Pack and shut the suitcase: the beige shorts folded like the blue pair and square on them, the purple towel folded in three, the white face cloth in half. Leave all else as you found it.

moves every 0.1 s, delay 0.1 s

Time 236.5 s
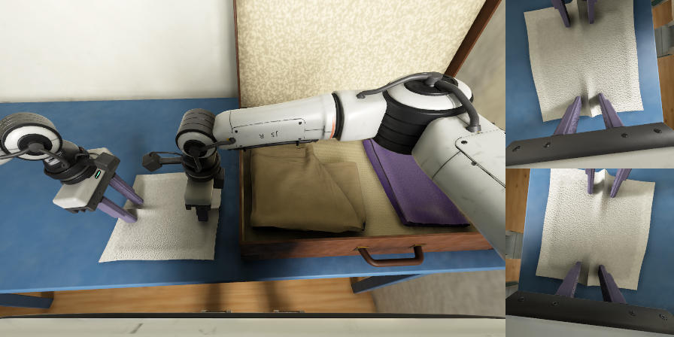C551 R467618308484599500496500600034e552538303 L422618307514599501504501400035e366533250 E500552

hold
L500503499
R500503501499500500493 L500503499500500500492
hold
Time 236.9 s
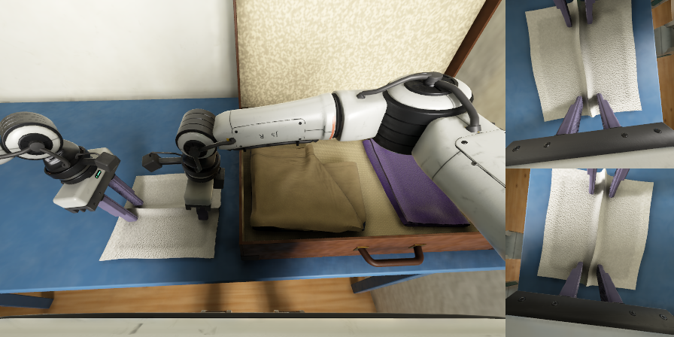C552 R467618308484599499496500600027e552538303 L422618307513599501503500400027e366533250 E500552

L500504500
hold
R500503500500501499493 L500504499499500499493
hold
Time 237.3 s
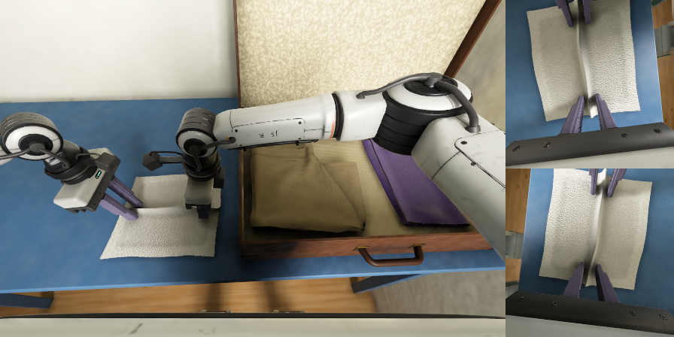C552 R467618308484599499497500600020e551538303 L422618307514599501503500400021e366533250 E500552

R500504500500500500500
R500503500 L500503499500500500500
R500503500500500500492 L500504499500500500492
hold
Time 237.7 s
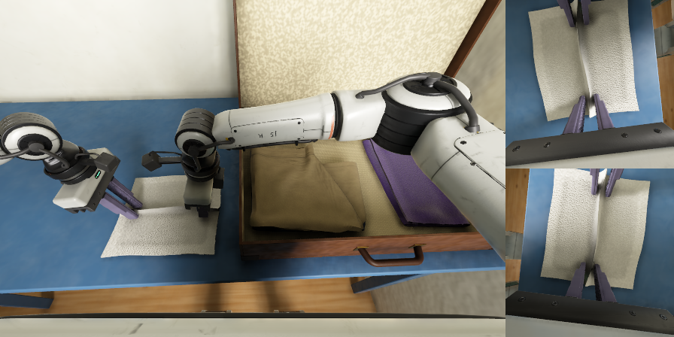C552 R467618308484599500497500600013e551538303 L422618307514599501503501400014e366533250 E500552

hold
hold
R500502500500500500495 L499504499499500500494
hold
R500503500
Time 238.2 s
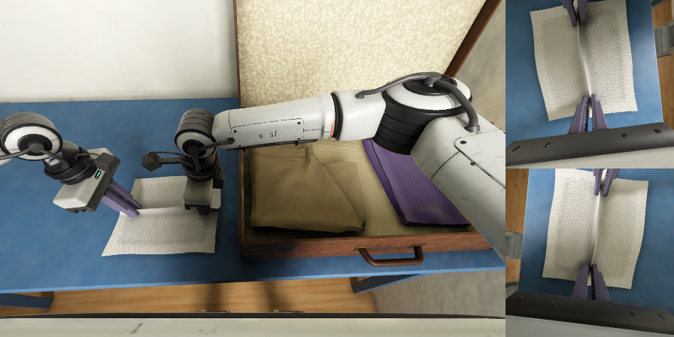C552 R467618308484599500497500600008e551538303 L422618307514599501503500400008e366533250 E500552

hold
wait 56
R500496500499499500500 L499498500
R501488501 L499490500
R501479502501500500495 L500480500501500500495
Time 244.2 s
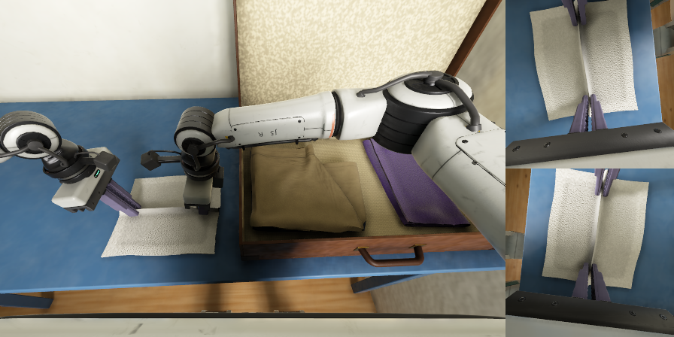C552 R467615308484599499496500600007e552537303 L422616306514599500503500400007e366533250 E500552

R501473501 L500473500502500500500
R501471501502500500500 L500472501502500500500
R501472501502500500500 L500472502502500500500
R500472501502501500500 L501471501502500500500
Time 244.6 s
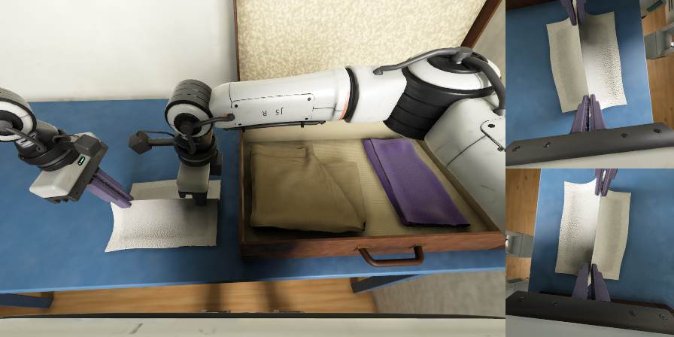C552 R467603308484599502497497600004e553530303 L422603307514599504504503400005e365531246 E500552

R501472502502501499500 L501471501502500500500
R501471502503500499500 L501472502502499500500
R501471502503500500500 L501472503502499500500
R502472502503500500500 L501472503503500500500
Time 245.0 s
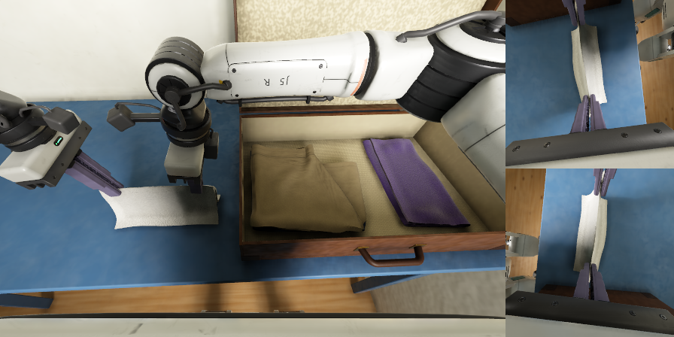C552 R468590309484599506497493600004e553522302 L422590308514599507504507400005e365529245 E500552

R502472504503501500500 L502471504504500500500
R504472505504501500500 L504472505505499500500
R506472506505501500500 L506473506505499500500
R508473507505501500500 L508473507504500501500e503489507
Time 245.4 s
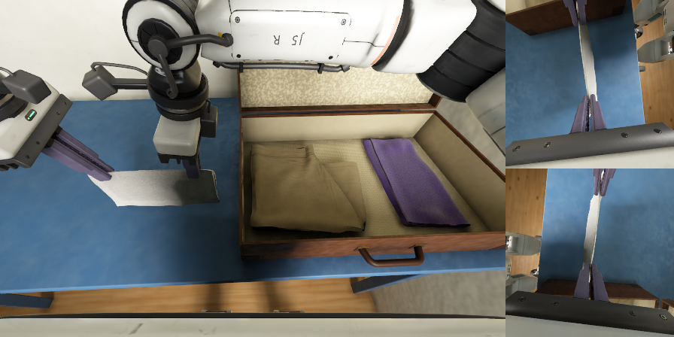C552 R469577311484598512499487599004e555515301 L424578310514598514505513401005e365527246 E500552

R509474509505500500500 L509474509504499500500e505486509
R511475510504500500500 L510475510504499500500
R511476509504501500500 L511476510505499500500
R511477510504501500500 L512477510505500500500
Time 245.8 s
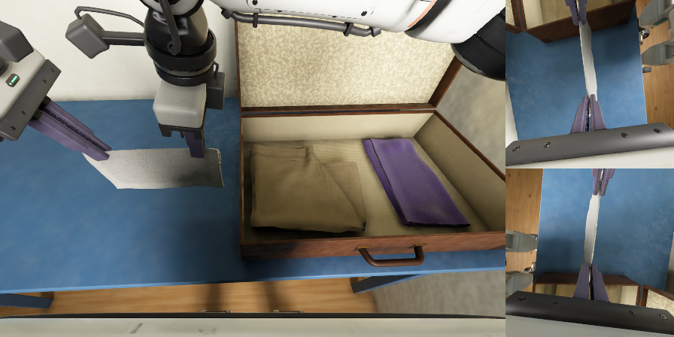C552 R474566315483597519500481598004e559509299 L429566314513597520506520402005e367521250 E500552

R511480509504501500500 L511479509504500500500
R508485507503501500500 L508485507503499500500
R505491505502500500500 L505491505
R502495503 L502495503501500500500
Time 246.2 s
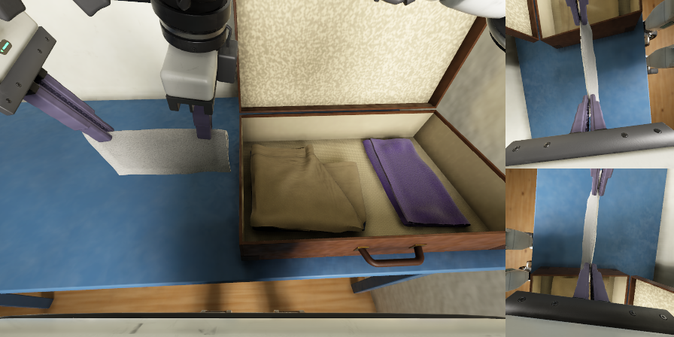C552 R477559318483596523501477597004e563506298 L432559317513596524507524403004e369518254 E500552

R501498501501500500500
hold
hold
hold
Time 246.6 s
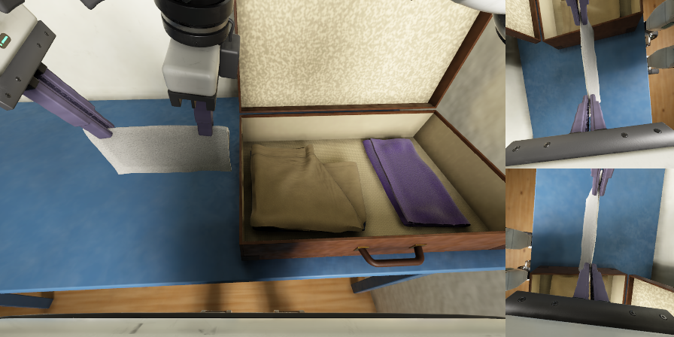C552 R478558319483596524501476597004e563506298 L432559317513596525507524403004e369517254 E500552

hold
hold
hold
hold
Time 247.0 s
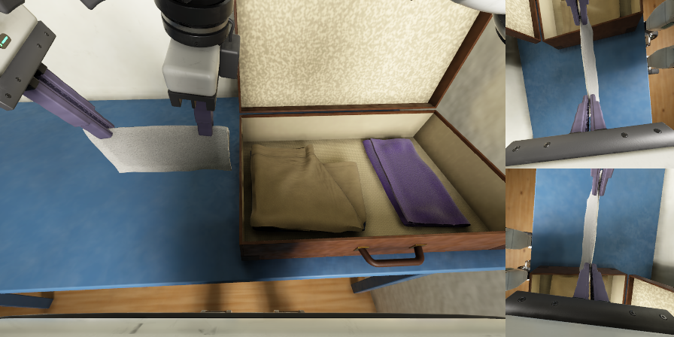C552 R478558319483596524501476597004e563506298 L432559317513596525507524403004e369517254 E500552

hold
hold
R501500501 L501500500501500500500
R508499503 L507499503
R516497506501500500500 L515497506
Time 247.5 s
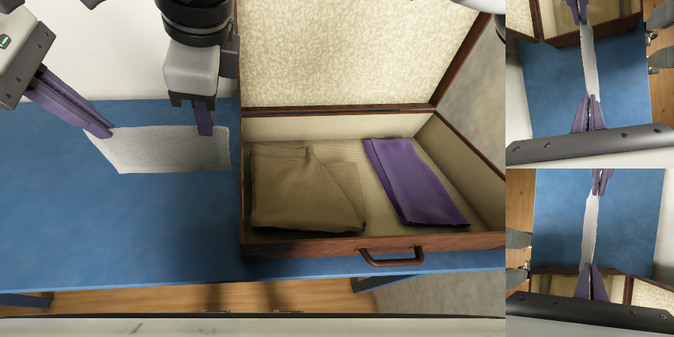C552 R478558319483596524500476597004e564506298 L433559317513596525507524403004e370517255 E500552

R524496509 L524495510501500500500
R530496512501501500500 L530495512502500500500
R532496512 L532495512
R532496512502500500500 L532495512502499500500e520485522
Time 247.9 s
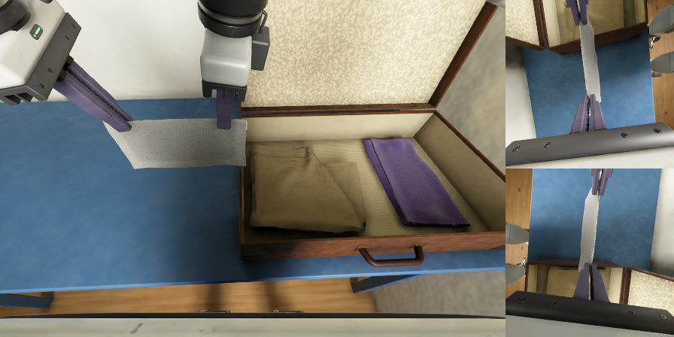C552 R489557323483595525501475597004e575507297 L444557322513596526506525404004e376512265 E500552

R532496512 L532496512e521485521
R532496512501501499500 L532497512502500500500e521488521
R532498511501501499500 L532498512502500500500e522490520
R533499511 L532498512502500499500
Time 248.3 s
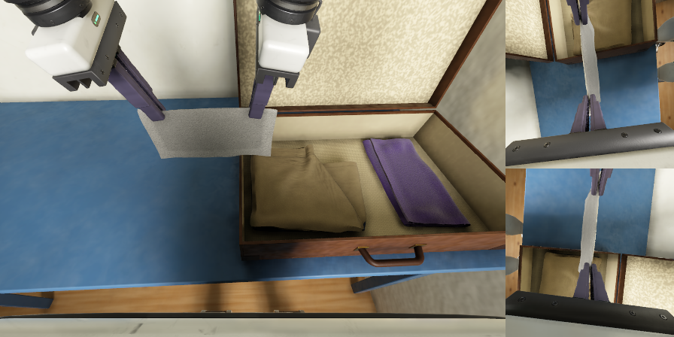C552 R503555329483595527502473596004e587509294 L459555327513595528507527404004e386506275 E500552

R533499511502500500500 L532498511502500500500
R533499511 L532498511502500500500
R533500511 L533499511
R533500511501501499500e523503487 L533500511502500499500
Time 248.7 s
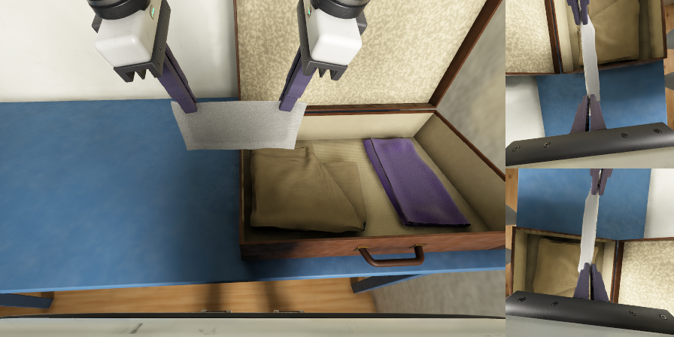C552 R518554334483594529502471596004e599512289 L473554332513595530507529405004e398503283 E500552

R533500510 L533501510
R533501509501500499500 L533501509
R533502510501500499500 L533502509501499499500
R533502510 L532502509502499499500
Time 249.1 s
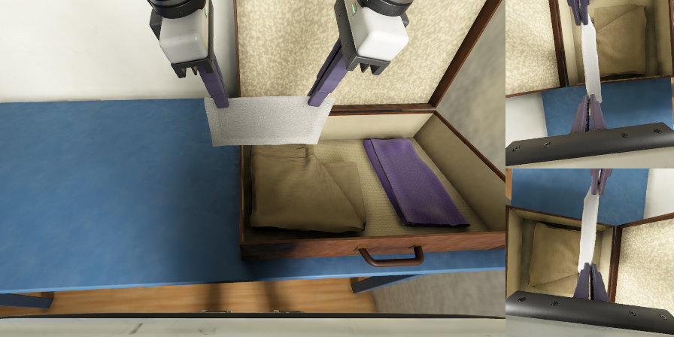C552 R533555338484594530502470595004e608514284 L488555337513594531508530405004e411502290 E500552

R533502510501500499500 L532502510e528496508
R533503510502500499500 L532503511502500499500e529497507
R532505512 L532504512
R530508513502500499500 L529508512502500499500
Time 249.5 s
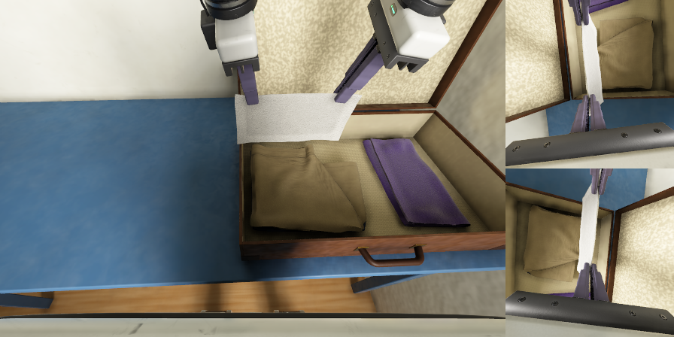C552 R548556343485594531501468595004e615518278 L503556341514594532508531405004e425501294 E500552

R523517511 L522517512
R515526509502501500500 L515525510503499500500
R507529505502501500500 L507529505
R502527501 L501529500
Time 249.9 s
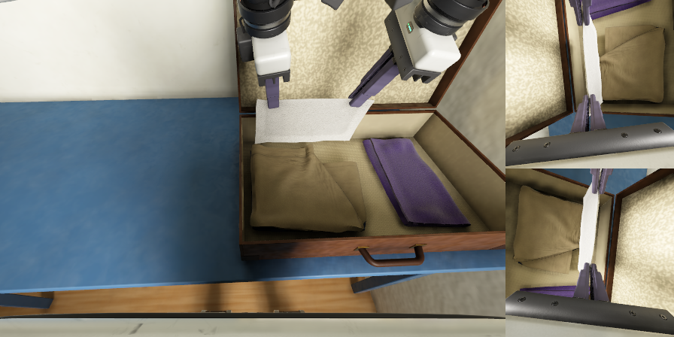C552 R557565348485593533502466594004e619523275 L512565346514593535509534406004e431505297 E500552

R500521499e504504496 L499521499
R500514498e503503497 L499514499
R501506499e502502498 L499506499
R500502500 L499502499500500500500
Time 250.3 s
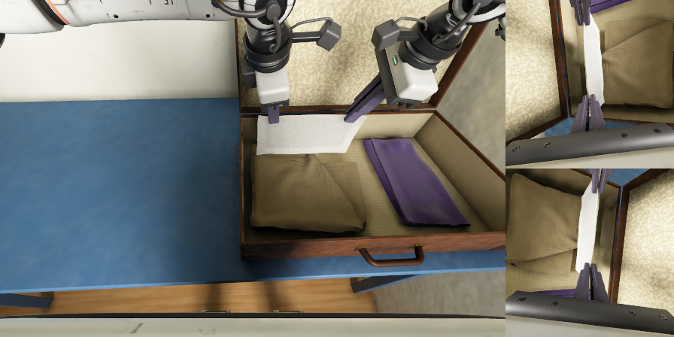C552 R557573347485593534502466594004e621525274 L512573345514592535509534407004e431508298 E500552

hold
hold
hold
hold
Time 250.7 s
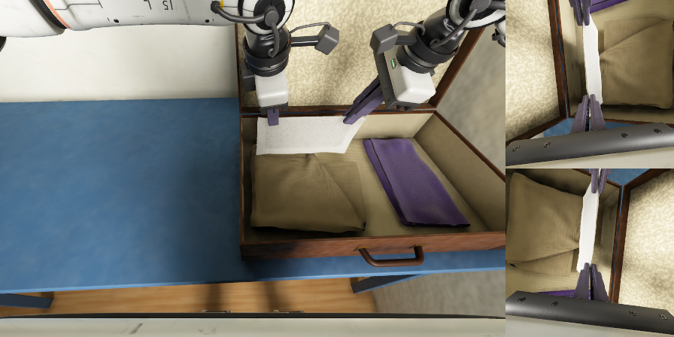C552 R557574347485593534502466594004e620525274 L512574345515592535509534406004e430508298 E500552

hold
hold
hold
hold
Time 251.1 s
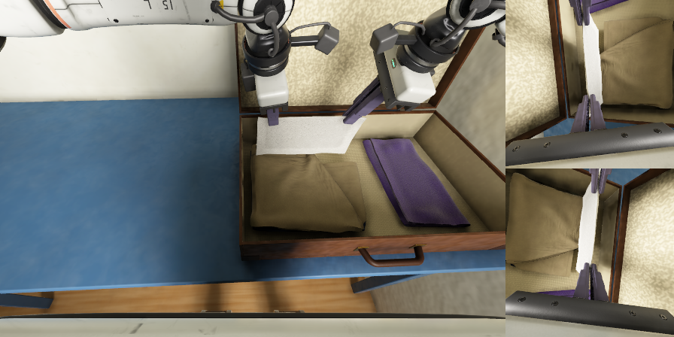C552 R557574347485593534502466594004e620525274 L512574345515592535509534406004e430508298 E500552

hold
hold
hold
hold
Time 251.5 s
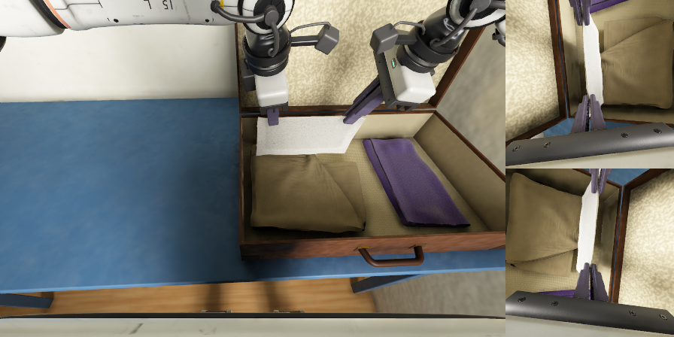C552 R557574347485593534502466594004e620525274 L512574345515592535509534406004e430508298 E500552

hold
hold
hold
hold
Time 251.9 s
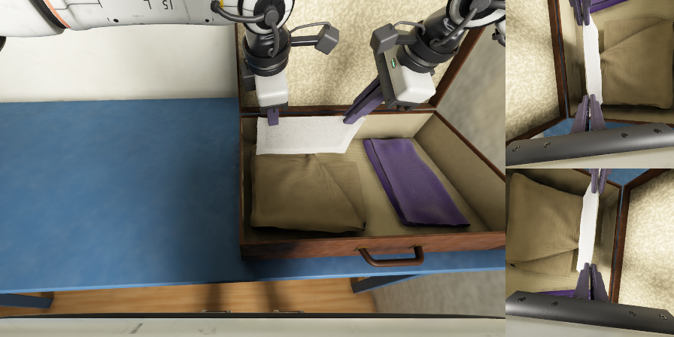C552 R557574347485593534502466594004e620525274 L512574345515592535509534406004e430508298 E500552

hold
hold
hold
hold
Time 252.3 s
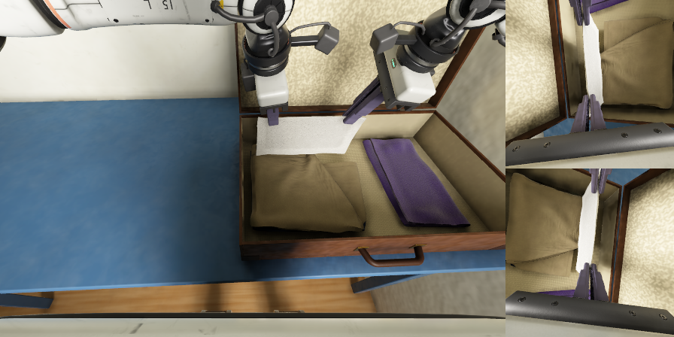C552 R557574347485593534502466594004e620525274 L512574345515592535509534406004e430508298 E500552

hold
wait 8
L500500500
R501503496501500500500 L500503497501500500500
R501507492502500500500 L500507493
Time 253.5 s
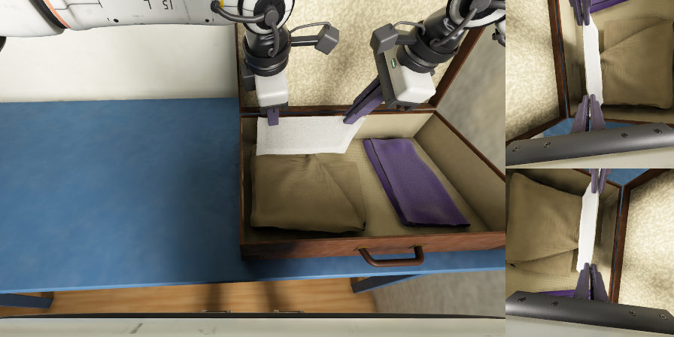C552 R557574347485593534502466594004e621526273 L512574345515592535509534407004e430508298 E500552

R501511488502500500500 L500511489502500500500
R501513486502500500500 L500514486503499500500
R501514485503501501500 L500515485503499500500
R501515484 L501514485502500500500
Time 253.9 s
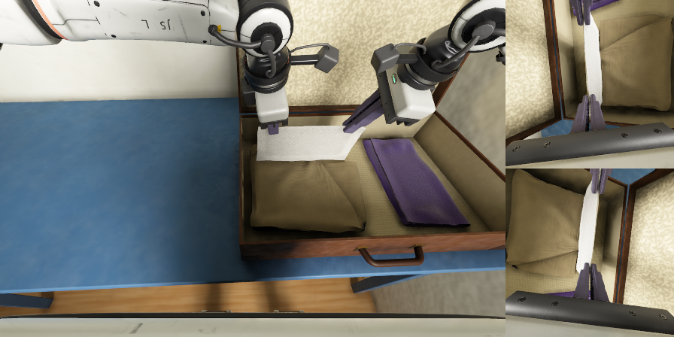C552 R557579341485592537502463593004e625528268 L512579340515591539510537408004e429509298 E500552

R501516484502500500500 L500515485502500500500
R501515486502500500500 L500515485
R501515486502500500500 L500515485502499500500
R501515485502500500500 L500516485502499501500
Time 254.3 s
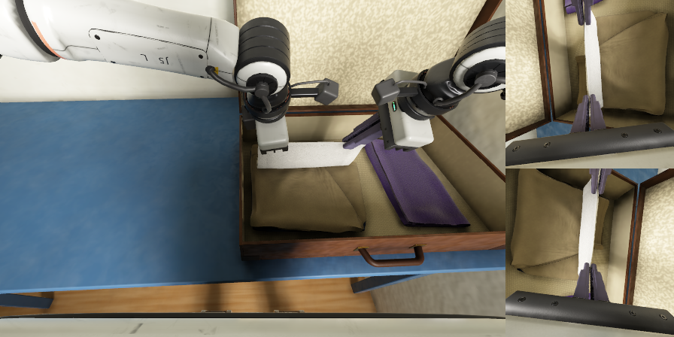C552 R557586335484590540503460591004e629531262 L512586333515590541510540409004e429510298 E500552

R501516485502501500500 L500516485502500501500
R500516485 L500515485502500500500
R500515485501500500500 L500515485e505502501
R501515485502500500500 L500515486501499500500e507502501
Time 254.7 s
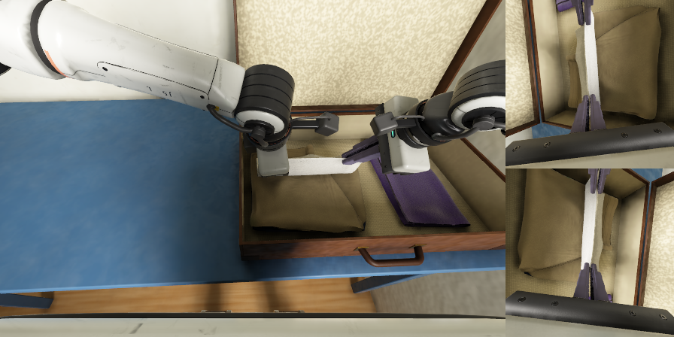C552 R557593328484589542504458590004e631534257 L513593326515589544511543410004e431512299 E500552

R501515485 L500515485e507504502
R501514485501500500500 L500515484501500500500
R501513483 L500513484502500500500
R501512482 L500512483
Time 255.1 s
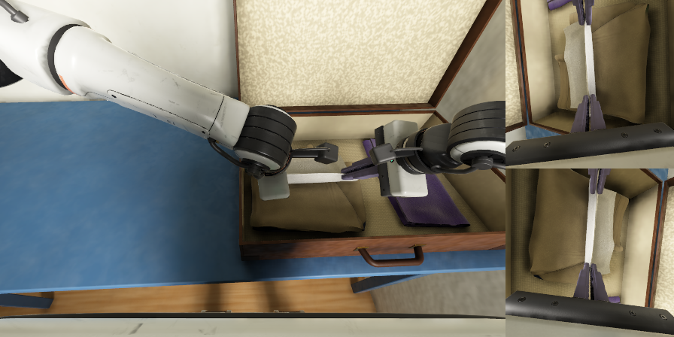C552 R558599321484588544504456590004e633536252 L513599320515588545511544411004e434514300 E500552

R501511482 L500510482
R501509484 L500508484
R501505488 L500506487
R501503492 L500504491
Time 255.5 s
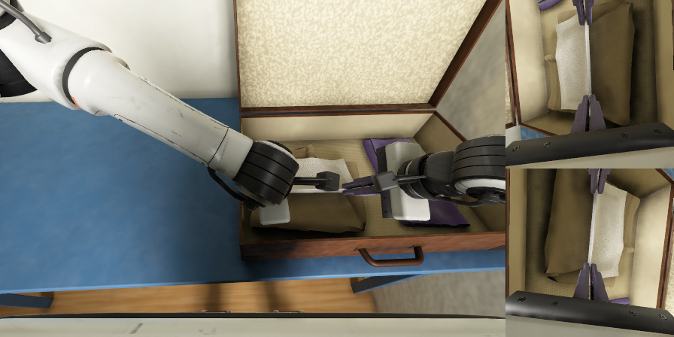C552 R558604314484588545504455589004e634537247 L513604312515588546511545411004e436516301 E500552

hold
hold
R500500500
hold
hold
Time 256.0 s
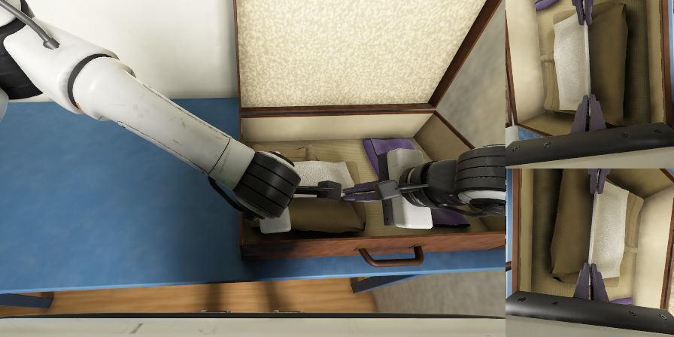C552 R558604312484588544504456590004e635537247 L513604311515588546511544411004e437516301 E500552

R501499499499500500510 L500499499498500501510
R501498497497500500517 L500499498497500501517
R501498497496500499500 L499498497496500500500
R500498496495499499534 L499497496495501500534
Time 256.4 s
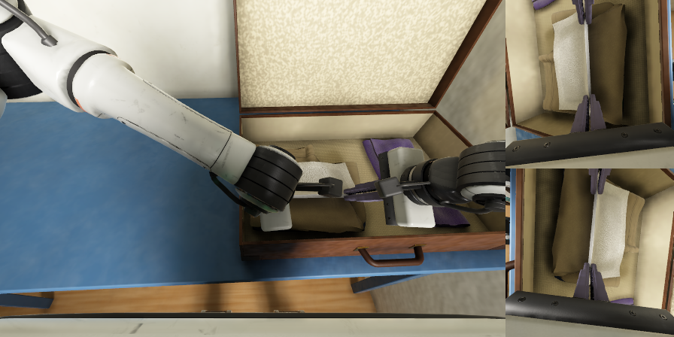C552 R558604311485590541503459591014e634537248 L513604310514590542511541409010e436516301 E500552

R499497496494499499500 L500497495494501501500
R500498495494499499518 L501498494493501501522
R500499495494499500500 L501498495493501500500
R500498495494499500506 L500498495494501500506
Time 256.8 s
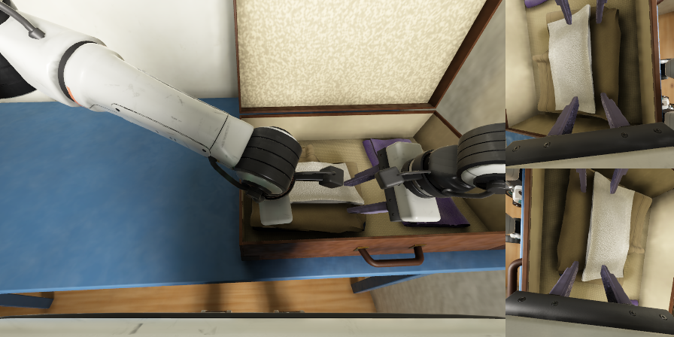C552 R558603309485593532501468595054e634536250 L513603308514594533509531406054e434516301 E500552

R500498496495500499500 L500499496496501500500
R500499498497500499500 L501500498497501500500
R500500499 L501500499
hold
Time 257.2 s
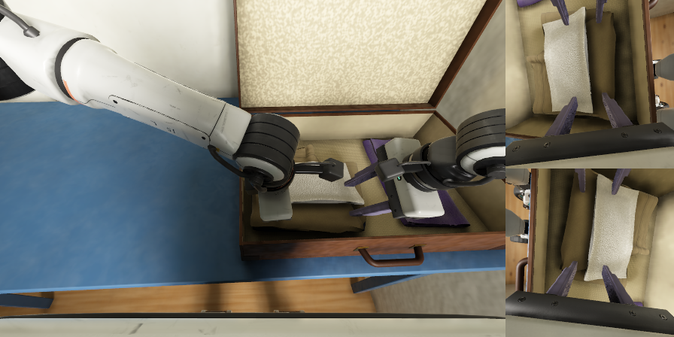C552 R558602308486595527501472596060e633535252 L513602306514595528508527404060e433516301 E500552

hold
hold
E498498
E481483
E453458
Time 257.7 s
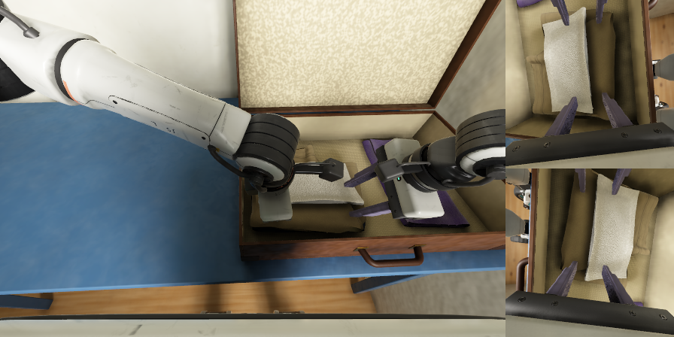C551 R557603309485595527499472596060e633536254 L512603306514595528510527404060e431517299 E499551

E426434
E415423
E427433
E454458
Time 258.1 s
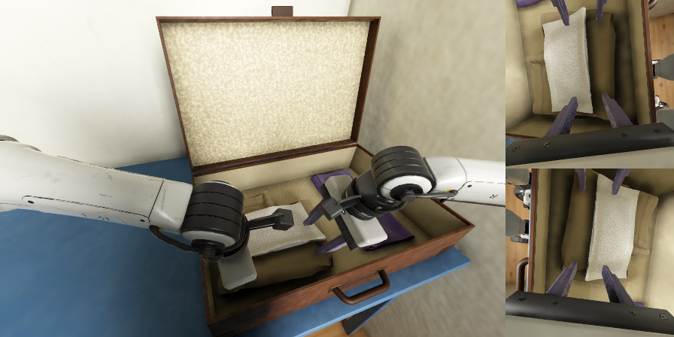C534 R529609320477595521468472591060e618542292 L487609303504595531540527412060e413523271 E480534

hold
hold
hold
hold
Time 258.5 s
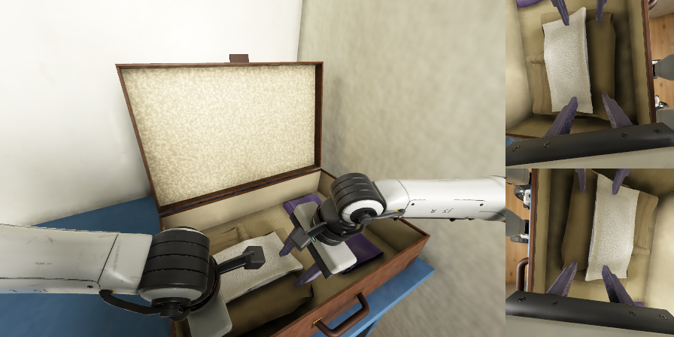C530 R522611321476595519462472588060e613544300 L481611301502595531546527415060e410525263 E476530

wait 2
R500499500 L500499500e500495499
R500494500e500491500 L500494500e501491499
R500486500e500484500 L500486500e500486500
R500479500e500480500 L500479499e500480500
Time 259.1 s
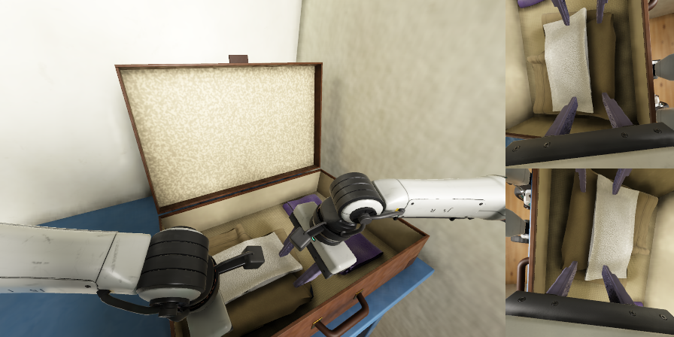C530 R522610321476595519462472588060e613541300 L481610301502595531546527415060e410522263 E476530

R500476500e500478500 L500475500e499477499
R500477500e500479500 L500477500e500478499
R500481500e500481500 L500481500e500481500
R500481500e500481500 L500481500e500481500
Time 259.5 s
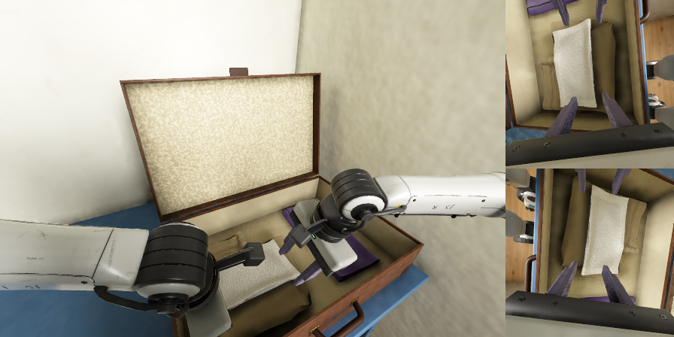C530 R522608321476595519462472588060e613541300 L481608301502595531546527416060e410521263 E476530

R500480500e500481500 L500481500e500481500
R500481500e500481500 L500482500e500481500
R500486500e500483500 L500486500e500484501
Re500489500 Le500490502
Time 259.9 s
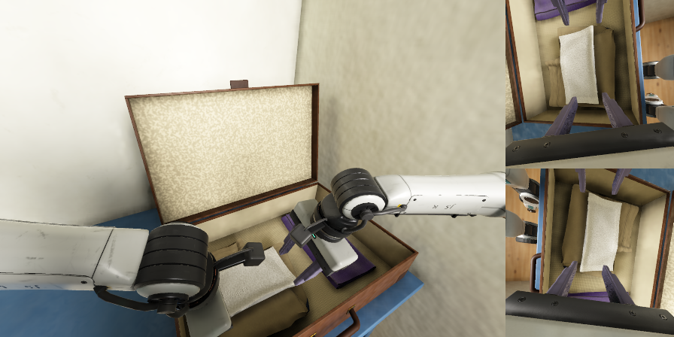C530 R522609321476595519462472588060e613541300 L481609301502595531546527416060e410522263 E476530

hold
hold
hold
hold
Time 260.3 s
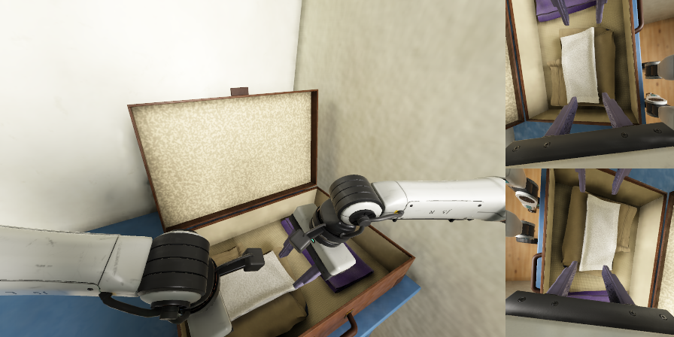C530 R522611321476595519462472588060e613544300 L481611301502595531546527415060e410524263 E476530

R498489507501500501500 L495494498
R495479514503500501500 L490489496
R493469521504500501500 L485485494
R492462526505500501497 L482483493
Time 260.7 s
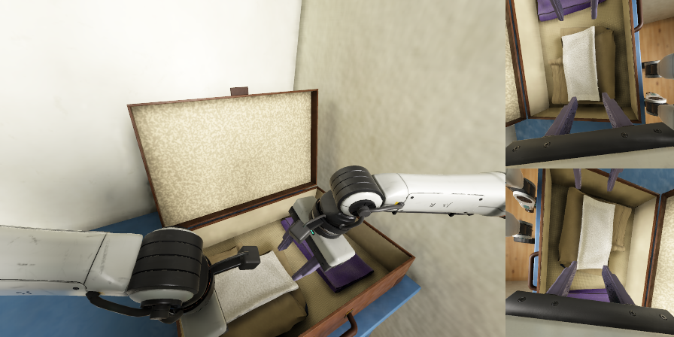C530 R520605325475594522462470587060e612542302 L478608300502595531546527415060e406522260 E476530

R491460528506500501500 L480483492
R491460528507500501500 L479485491
R492459528507501501500e490486508 L478487491
R492458528507501502500 L477489491499499501500
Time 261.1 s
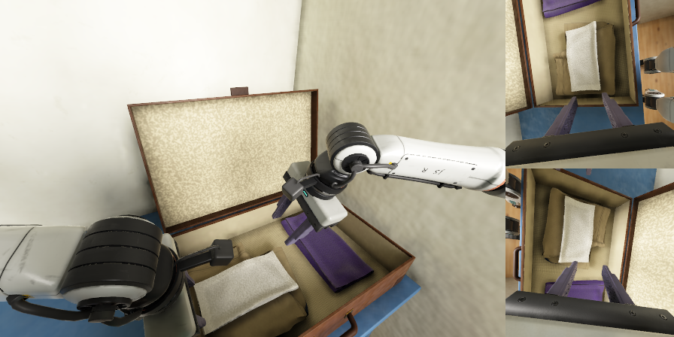C530 R517587338473591530463461584057e607537305 L469601297502595532546527416060e397518252 E476530

R492458527507500502500 L477489491
R492458526506500501500 L478490490498499501500
R492457525506500501500 L477492490498499502500
R492457526507501502497 L477492490499499502500
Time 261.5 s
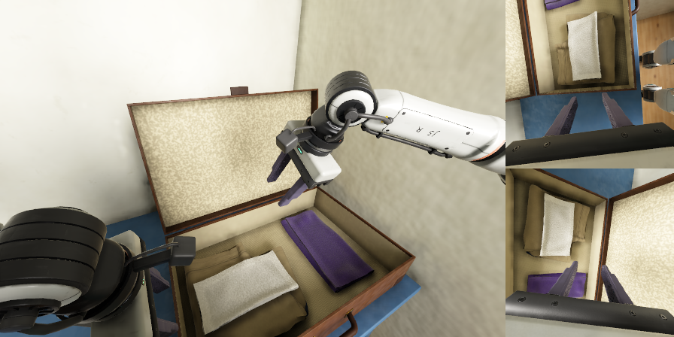C530 R513567350471588539464453580057e602531309 L459596292500595530547526416060e389517243 E476530

R493458526507501502500 L476492490499499501500e486495477
R493458526507500501500e486483505 L475493489499499501500
R492458527508500501500 L474493489499499501500
R490459528508501502495 L473493489498499502500
